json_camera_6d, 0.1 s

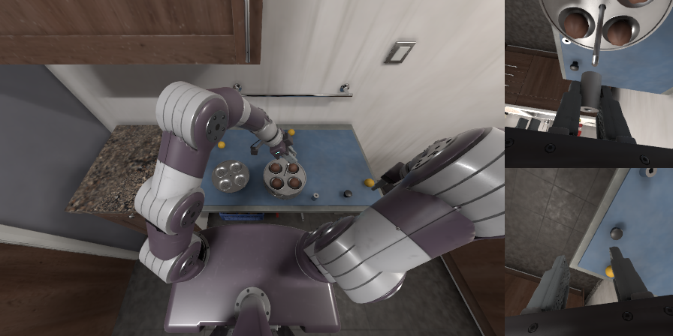R 440 84 560, 7 49 87, -59 -68 44, 50. L 156 -43 655, 64 45 62, 6 -83 55, 23. Base. Head 0 57. Camera 1650, 0 -54 -84
{"right": {"position": [0.440, 0.084, 0.560], "rotation": [-0.805, 0.543, -0.241, -0.589, -0.680, 0.436], "gripper": 0.050}, "left": {"position": [0.156, -0.043, 0.655], "rotation": [-0.768, 0.315, 0.557, 0.056, -0.834, 0.549], "gripper": 0.023}, "base": [0.000, 0.000, 0.000], "head": [0.002, 1.002]}

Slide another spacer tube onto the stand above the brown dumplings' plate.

{"right": {"position": [0.440, 0.084, 0.560], "rotation": [-0.804, 0.543, -0.240, -0.589, -0.680, 0.436], "gripper": 0.050}, "left": {"position": [0.155, -0.039, 0.665], "rotation": [-0.768, 0.315, 0.558, 0.056, -0.834, 0.548], "gripper": 0.000}, "base": [0.000, 0.000, 0.000], "head": [0.005, 1.002]}
